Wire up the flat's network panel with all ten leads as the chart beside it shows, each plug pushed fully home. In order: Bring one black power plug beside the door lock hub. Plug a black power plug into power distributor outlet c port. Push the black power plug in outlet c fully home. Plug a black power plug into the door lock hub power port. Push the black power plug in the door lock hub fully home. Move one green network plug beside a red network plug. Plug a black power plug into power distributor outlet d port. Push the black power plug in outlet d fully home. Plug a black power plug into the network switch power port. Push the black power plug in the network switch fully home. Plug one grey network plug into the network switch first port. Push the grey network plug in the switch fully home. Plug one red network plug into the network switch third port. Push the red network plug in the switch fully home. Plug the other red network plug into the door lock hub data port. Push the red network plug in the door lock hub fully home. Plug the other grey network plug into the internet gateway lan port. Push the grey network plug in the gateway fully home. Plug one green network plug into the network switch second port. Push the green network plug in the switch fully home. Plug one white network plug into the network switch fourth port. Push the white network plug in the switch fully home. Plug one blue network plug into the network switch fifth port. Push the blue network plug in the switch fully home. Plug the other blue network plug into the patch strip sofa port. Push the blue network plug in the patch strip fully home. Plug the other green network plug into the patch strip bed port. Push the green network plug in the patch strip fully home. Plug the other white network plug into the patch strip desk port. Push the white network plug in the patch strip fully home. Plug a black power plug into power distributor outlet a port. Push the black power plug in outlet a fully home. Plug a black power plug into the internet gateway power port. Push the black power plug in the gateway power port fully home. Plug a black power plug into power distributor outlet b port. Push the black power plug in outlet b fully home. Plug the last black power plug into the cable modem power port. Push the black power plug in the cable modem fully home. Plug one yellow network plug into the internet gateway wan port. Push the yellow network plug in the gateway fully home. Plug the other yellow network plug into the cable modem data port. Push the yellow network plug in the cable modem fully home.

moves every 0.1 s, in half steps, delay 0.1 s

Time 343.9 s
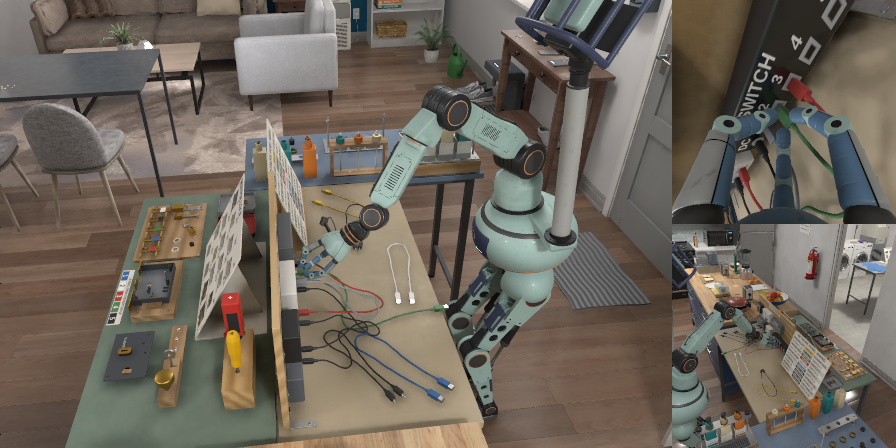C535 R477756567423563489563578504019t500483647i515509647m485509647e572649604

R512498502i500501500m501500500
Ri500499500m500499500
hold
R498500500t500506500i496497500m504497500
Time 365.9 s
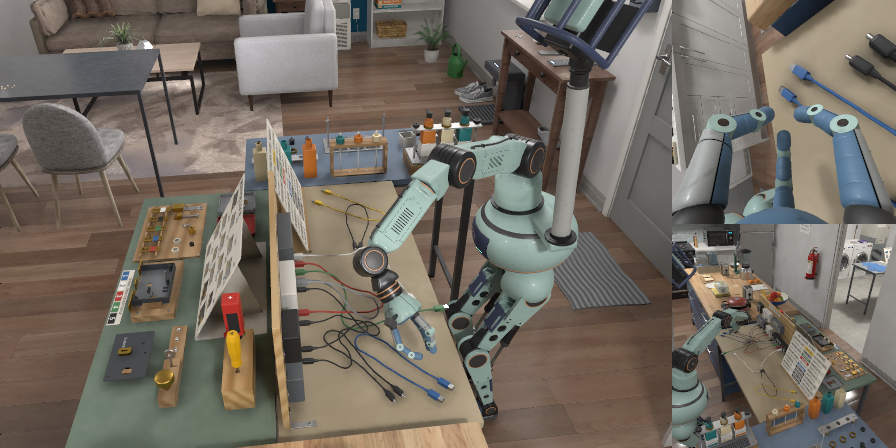C535 R550758488553569452450572548027t500479647i519511646m481510647e572680577

R509530485498498500500
R503516492
hold
hold
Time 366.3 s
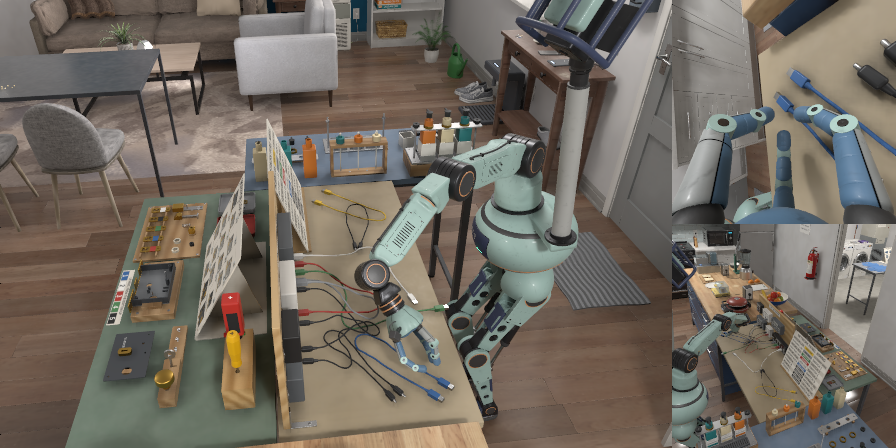C535 R551764485554569452448573545027t500479647i519511646m481510647e572688574

hold
R510502491t500499500m500501500
R521504483
R528510478500498500500
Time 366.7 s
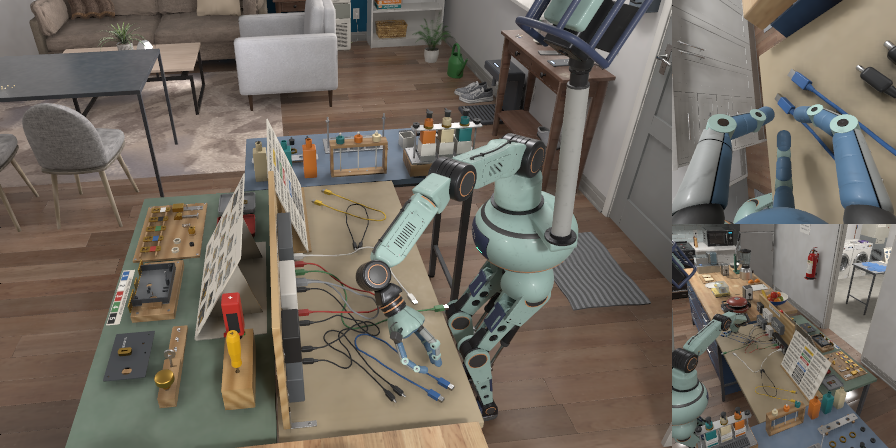C535 R553764483554569452449573545028t500478647i519511646m481511647e573688573

R528518478
R521524481
R517526487
R509524493
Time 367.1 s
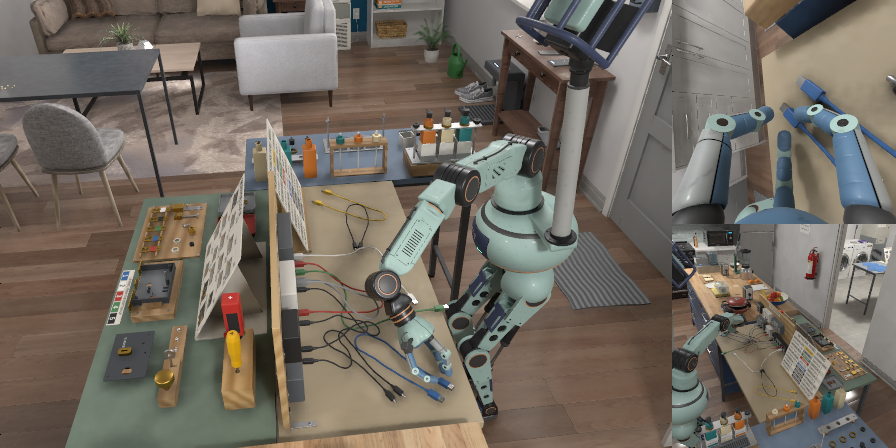C535 R558768480555569452448573545028t500478647i519511646m481511647e575690571

R503518496
R500514498
R500512500
hold
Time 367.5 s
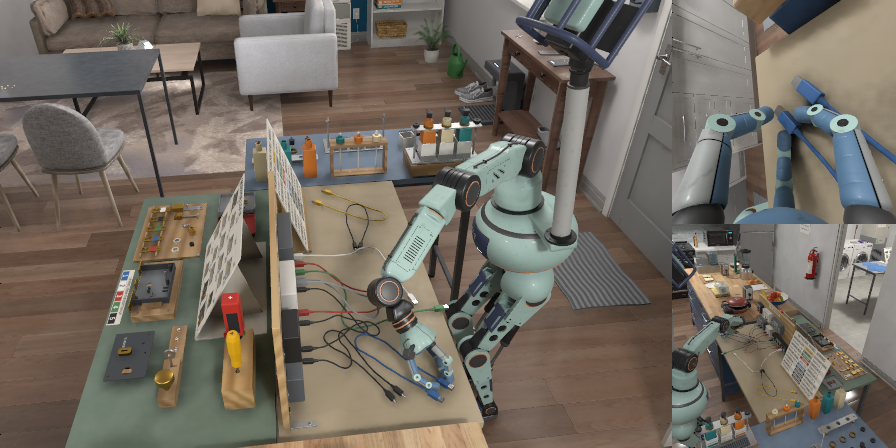C535 R559772479555569452448573545027t500478647i519511646m482510646e575693570

Ri500501501m499501501
Rt500505500i497499501m504499501
Ri496499501
Rt500505500i496499500m505499500
Rt500505500i495498500m505498500
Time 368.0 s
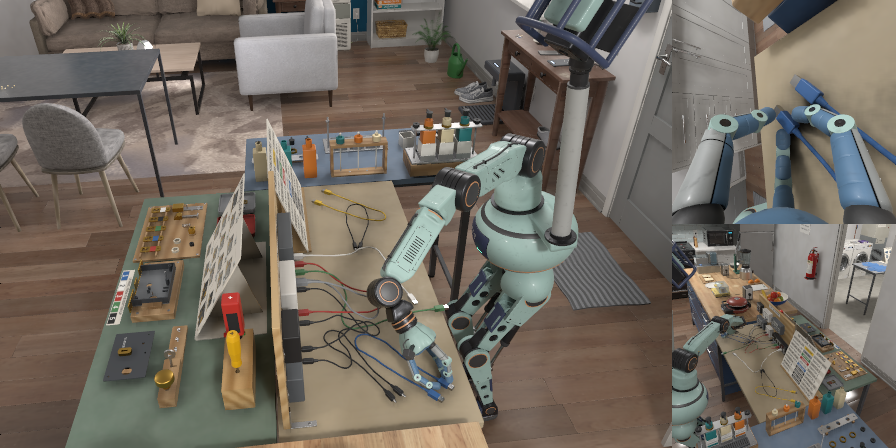C535 R559772479555569452448573545021t500481647i517508647m484508647e575694570

Rt500505500i495498500m505498500
Rt500505500i500501500m501501500
Rt500505500
Rt500505500m500502499
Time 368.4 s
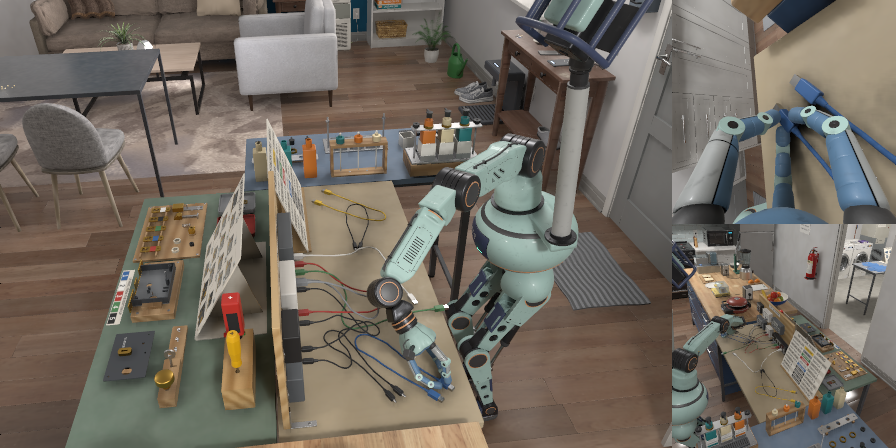C535 R559772479555569452448573545013t500488647i515507647m486506647e575694570

Rt500505500
R500502500t500505500
Rt500502499i496499499m504499499
Rt500505496i492497496m508496496
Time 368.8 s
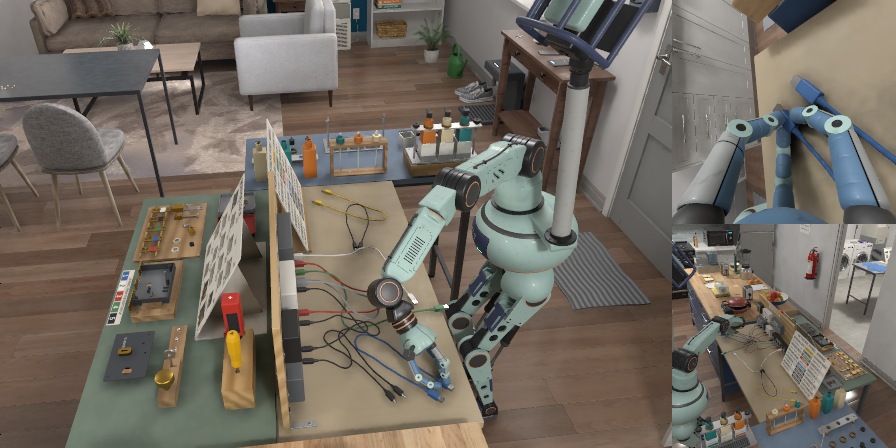C535 R559772479555568452448573545011t500493647i515508647m486507647e575694570

Rm508496496
Rt500506497i491496496m509496496
Rt500506498i490496496m510496496
Rt500506497i489495495m511495495
Rt500507496i488495494m512495494
Rt500508496i487494494m513494493
R498498500t500508496i486494493m514494493
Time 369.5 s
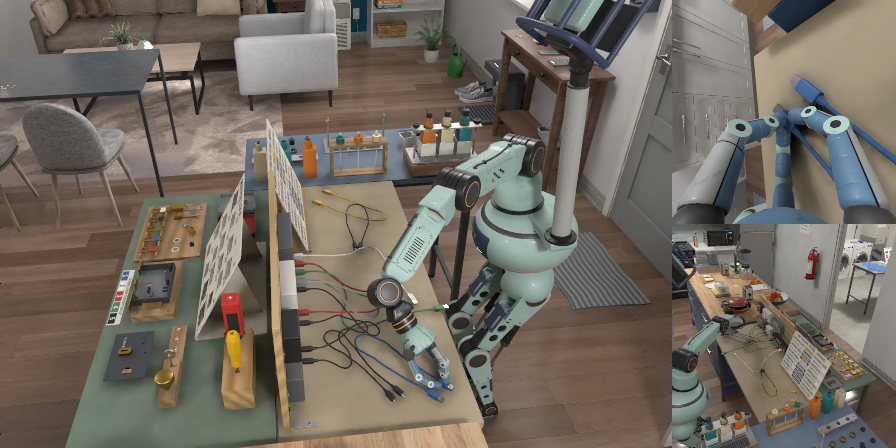C535 R559772479555568452448573545007t500494645i514506646m488506646e575694570

R496494499t500509495i485493492m515493491
R498490498i484493491m517493491
R500484498
R500478500t500507496
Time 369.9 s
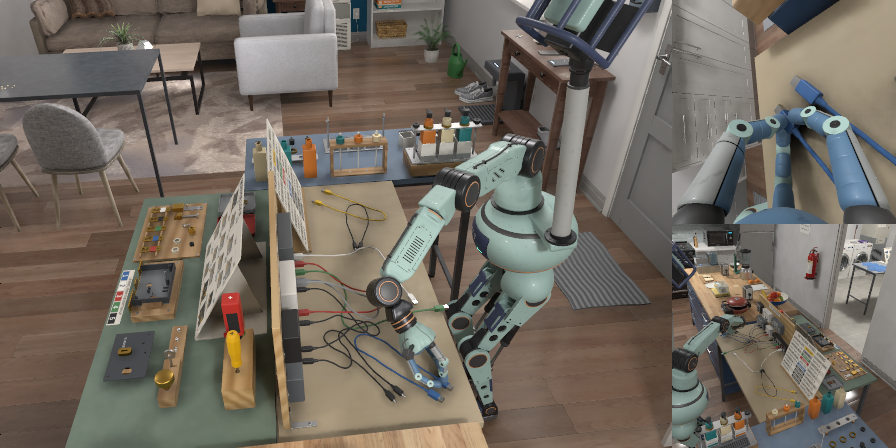C535 R558771479555568452448573545006t500496644i514506646m488506646e575693570

R500472502
R499466504
R498462510502502500500
R497458530510512500500t500506497m516494491
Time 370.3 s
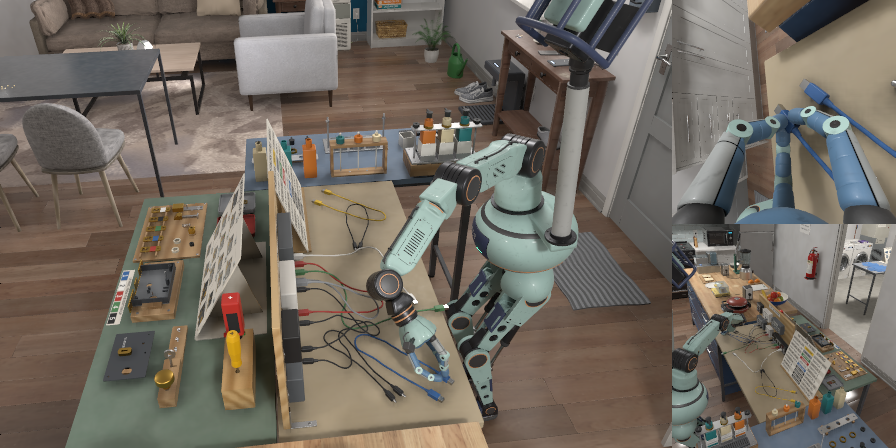C535 R558765479555569452448573545006t500496644i514506646m488506646e575689571

R494454550519524497500
R490460569525536494500
R488472581532546493500
R488482581531550495500
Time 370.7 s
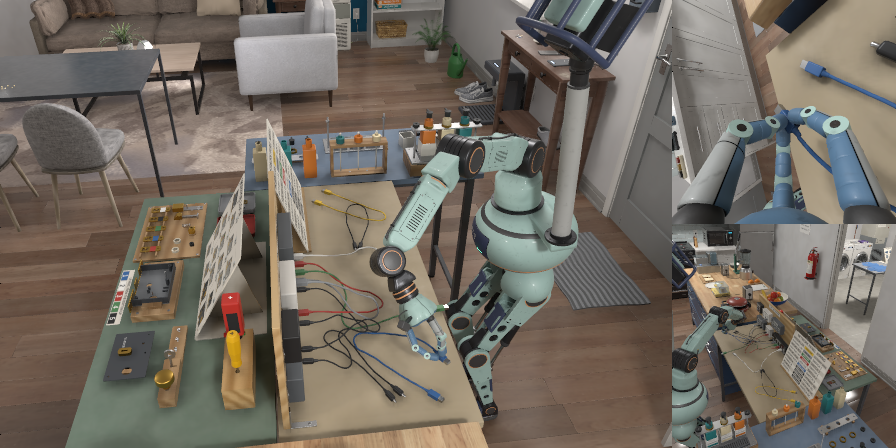C535 R557756489548573451460567562006t500496645i514506646m488506646e577669578

R486486583531552499500i483494491m517494491
R484488580526552500500
R483490578524552502500
R480490580522554504500
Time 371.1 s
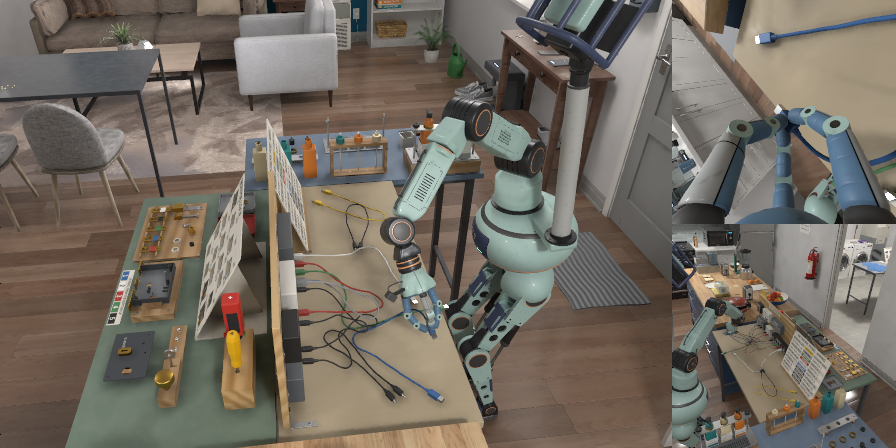C535 R553753508530583453491552585006t500496645i514506646m488506646e581650589

R478490581517554505500t500505498m517494491
R474490583513556504500
R469490584511558506500
R467488584509558508500
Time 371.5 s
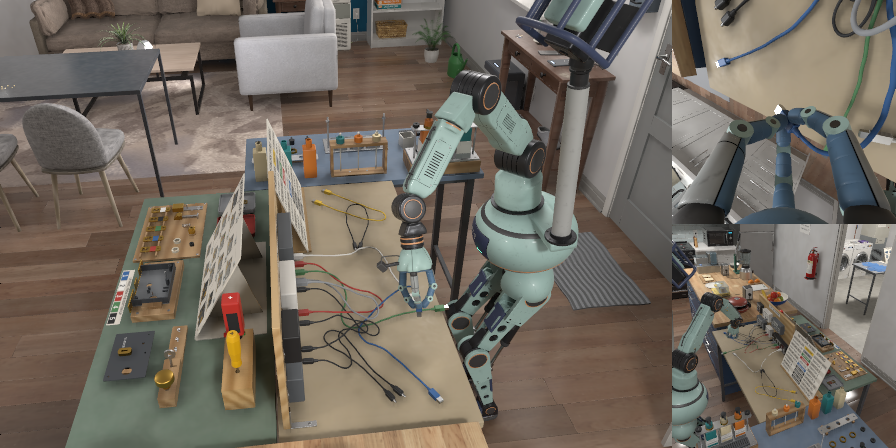C535 R548751526508589455527541587006t500496645i514506646m488506646e587637600

R463488583505558509500i482495491m518494490
R457490586500556512500
R450492591497556516500
R441492595498548524500i482495491m517495491
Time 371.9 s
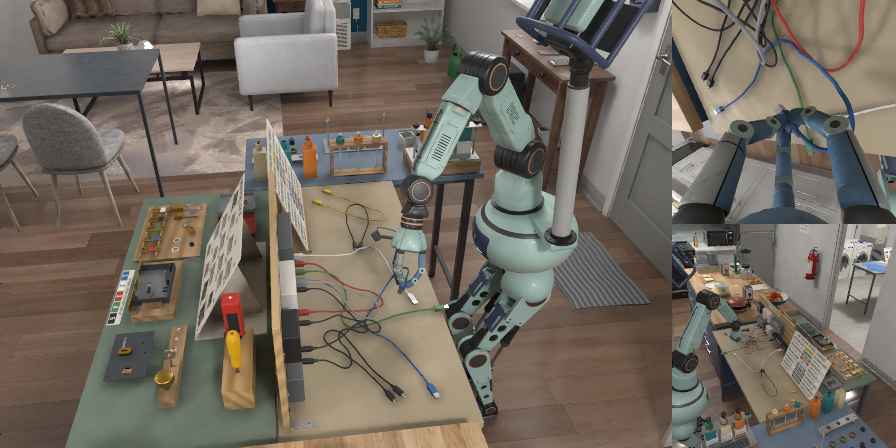C535 R537748548480589460562543565006t500496645i514507646m488506646e594627612

R432494598501540531500
R425500595501536533500
R417504591499536530500
R410508586496536524500
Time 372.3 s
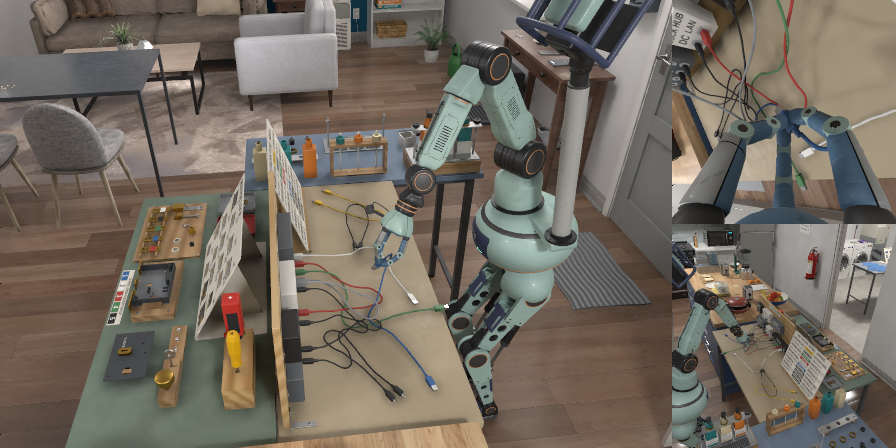C535 R522747568450581470569558544006t500496645i514507646m488507646e594626618

R405510581495536519500t500503498m518495490
R400512572493534515500
R397516568494532513500
R399520556496526511500
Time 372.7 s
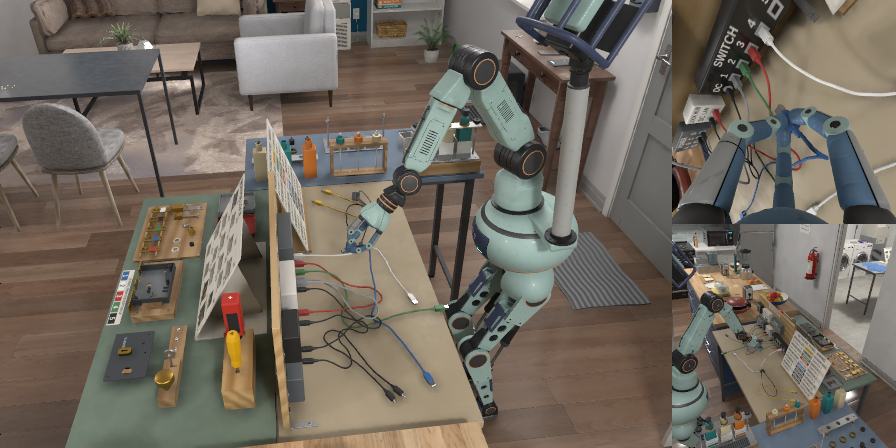C535 R503748584435573480569568524006t500496645i514507646m488506646e587630619

R405522543496520511500
R420524529496514510500t500503499
R436524515499508506500i482495490
R452520508501504504500
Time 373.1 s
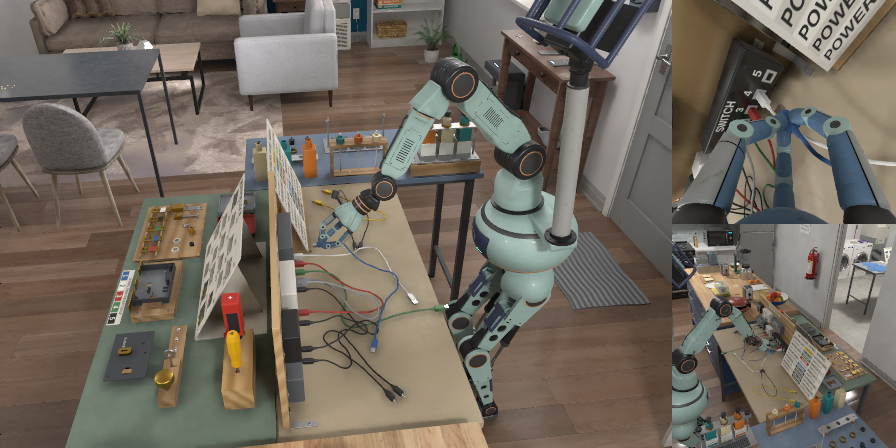C535 R483752594428568488567573511006t500496645i514507646m488506646e575638620

R465516502501504504500
R474514500t500502499
R482512499500500502500
R490506500
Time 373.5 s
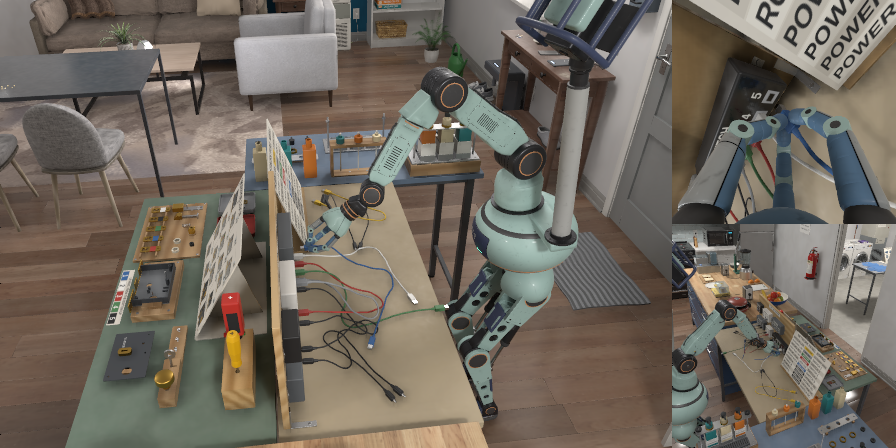C535 R474756595426566490566575509006t500496645i513507646m488506646e569645619

hold
hold
R498500500499500506500
R496498499498500512500
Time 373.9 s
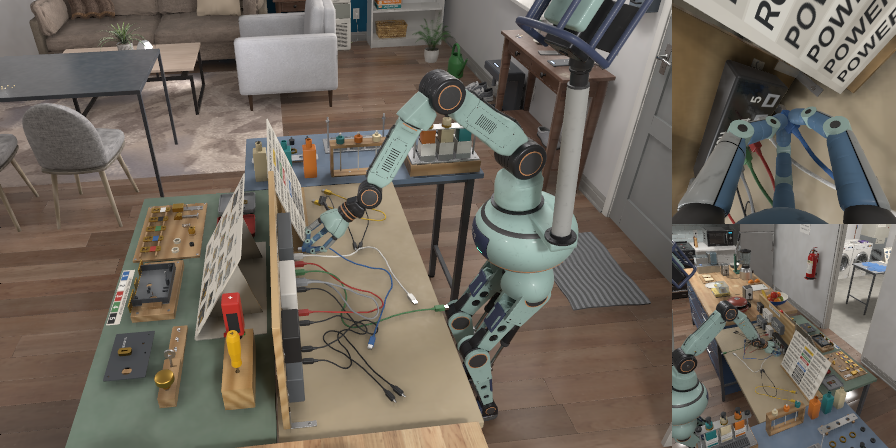C535 R473757596425566490565575509006t500496645i513507646m488506646e569645619

R496498499500500514500m519496490
R496498499500500512500
R494498499
R492500499500500502500
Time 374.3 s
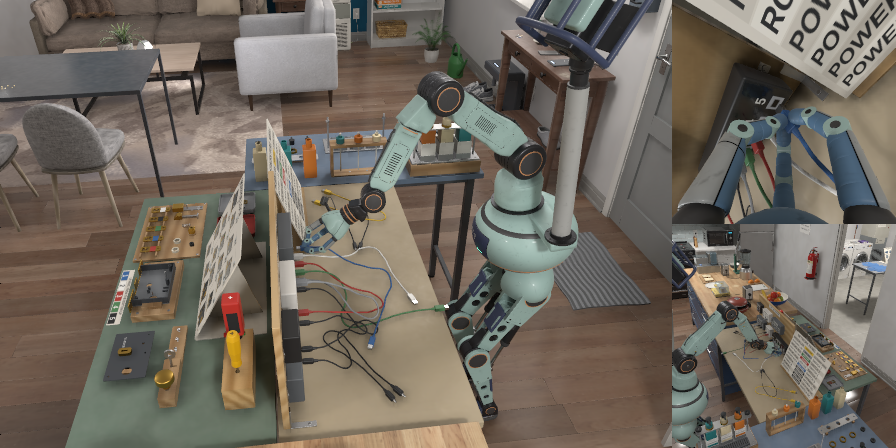C535 R472756595420559490558581509006t500496645i513507646m488507646e568647618

R490500498
R490500498
R494500501i481495490
R494500501
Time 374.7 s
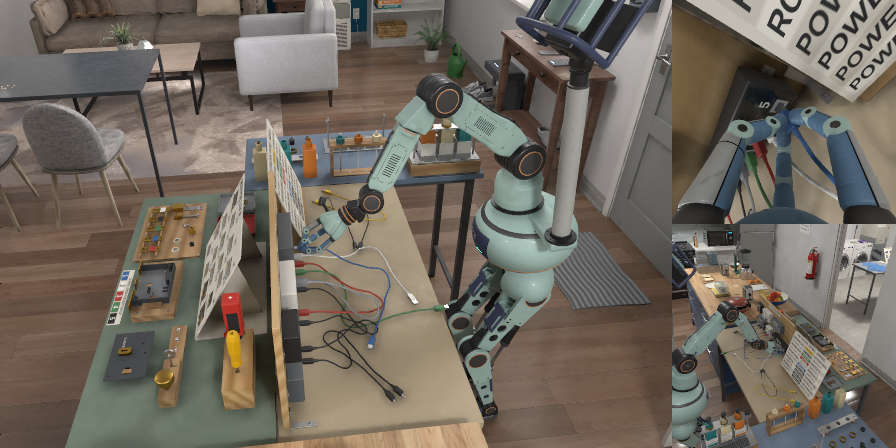C535 R470756595419558490557581508006t500496645i513507646m488507646e567648618

hold
R498500500t500508495i486492492m514492492
hold
hold
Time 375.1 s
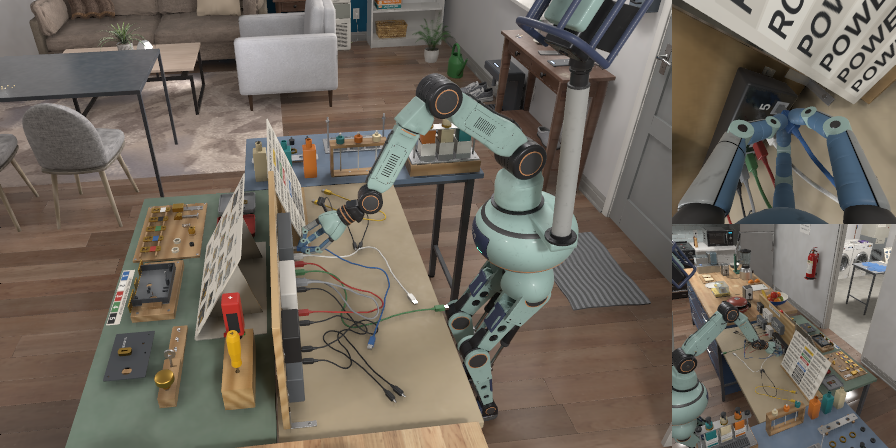C535 R470756595419558490558581508006t500496645i514507646m488506646e567648618

R496500499t500508495i482492490m517492490
R492500499m518492489
R490502498t500508495
R490502500i482491489
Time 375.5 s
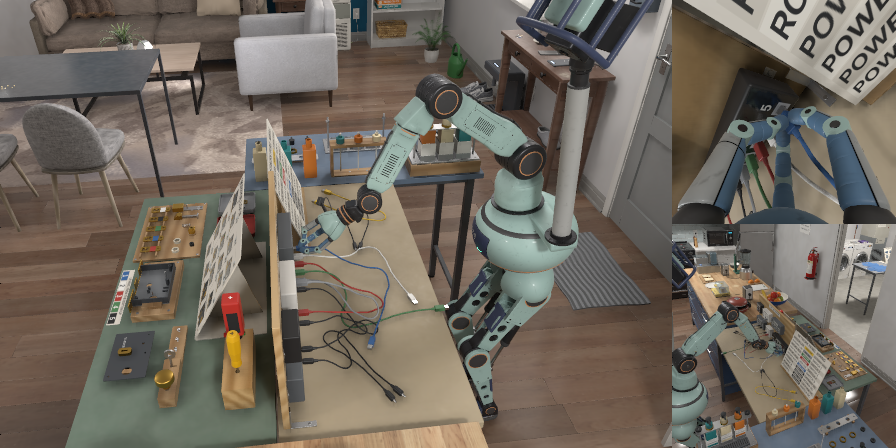C535 R469756595419558490557581508005t500498644i513507646m488506646e567648618

R488502500m518492489
R490504498
R490502498
R490502500
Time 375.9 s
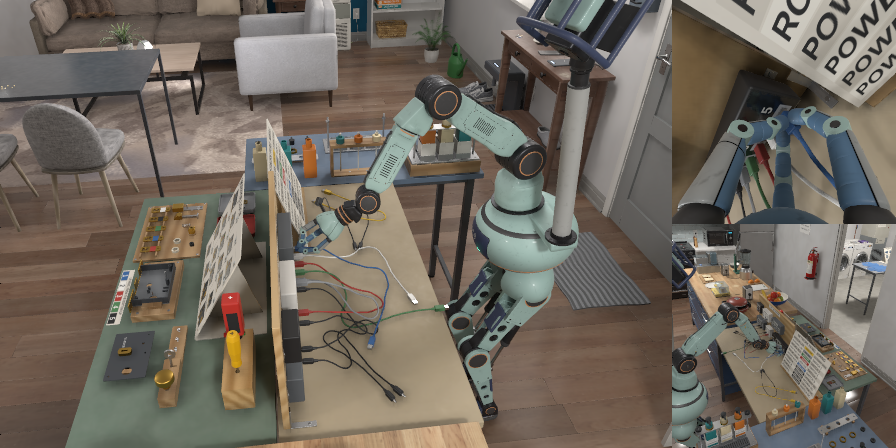C535 R468756595419558490558581508004t500498644i513506646m488506646e566649618

hold
Rt500505498i486494493m514495493
R498502500t500502499i495498498m505498498
R504500503t500499500i501500500m499500500
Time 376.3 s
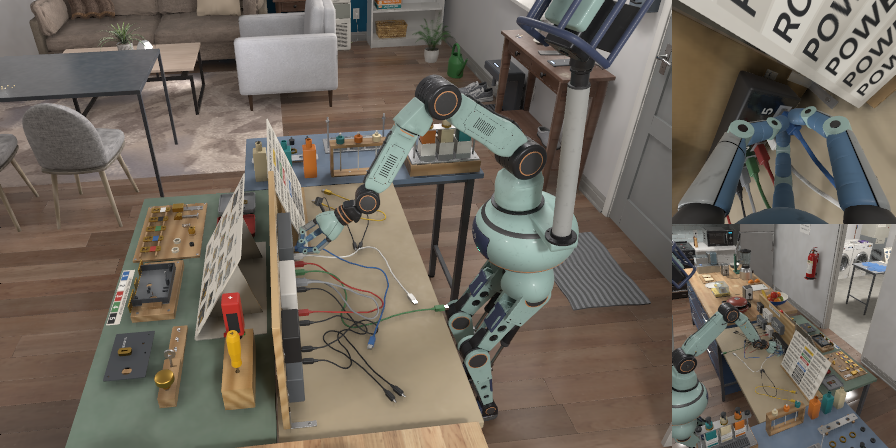C535 R468756595419558490558581508004t500498644i513507646m488506646e566649618

R504500503t500497500i502501500m498501500
R506500501t500496500i503502500m497502500
R528496503
R546494506i501501500
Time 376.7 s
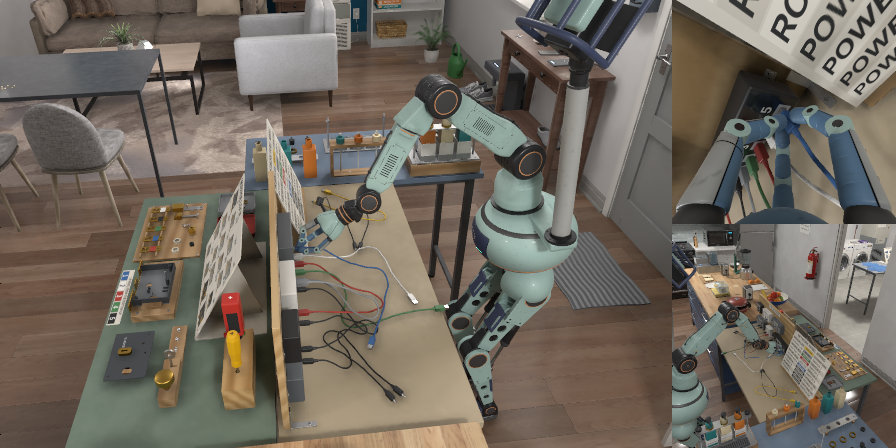C535 R469756595419558490557581508011t500495644i516508646m485507646e566648618

R534494504t500497500i498499500
Rt500493501m502500500
R500502500t500492502i498500500
Rt500493502m501500500
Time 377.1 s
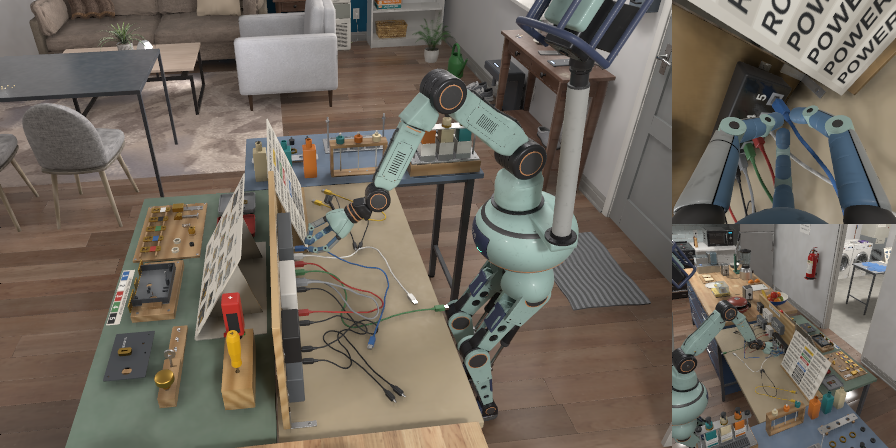C535 R475755596419558490557582508014t500489644i515507646m485508646e569645618

Rt500501502i496499500m504498500
R498500500m504498500
R494502499500500502500t500504500i496498500m504498500
R494504499t500505500i496498500m505498500
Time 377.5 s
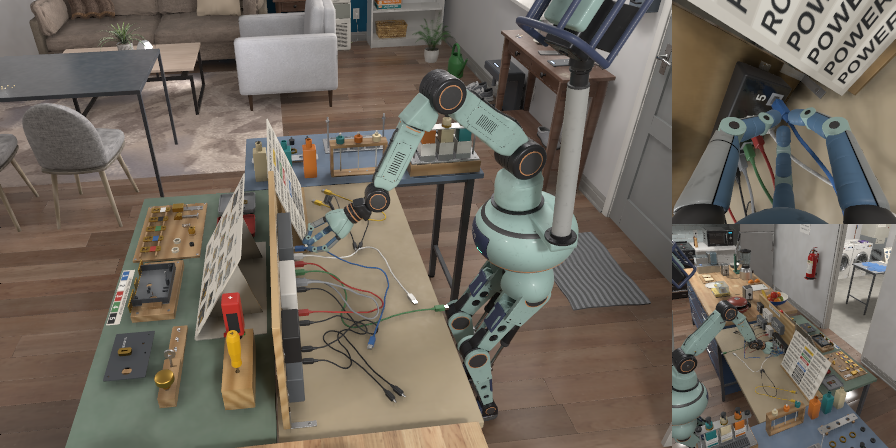C535 R475755596419558490557582508010t500488647i512507646m488506647e569645618

R494504499t500505500i496498500
R496504499t500505500i496498500m505498500
R496504499t500505500i496498500m505497500
R494502499t500505500i496497500m505497500
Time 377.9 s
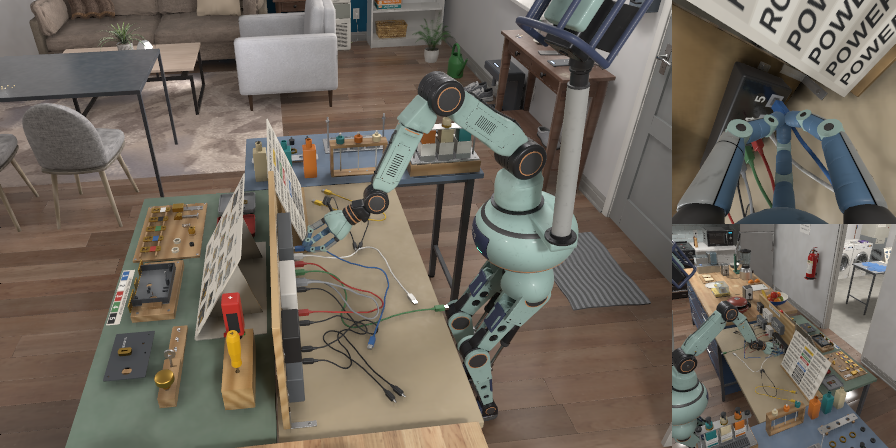C535 R474756596419557490557582508001t500493647i508505647m492504647e568647618

R490498500t500506499i500500499m506497499
R488496500t500503498i497498498m504498497
R482494499t500507495i491494494m510493493
R480496501i490493495
